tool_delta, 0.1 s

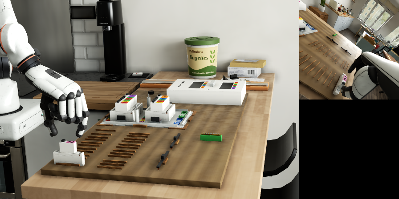R -249 424 1326, 0 100 1, 97 0 -25, 34, tips 21 28 177, 21 105 178, 9 62 105, -14 57 93, -30 55 84. Base. Camera 544, -1 25 97, 100 4 0

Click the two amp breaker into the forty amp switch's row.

R501500510500500500501t500500500i500500500m500500499r500500500l500500500 B500500500
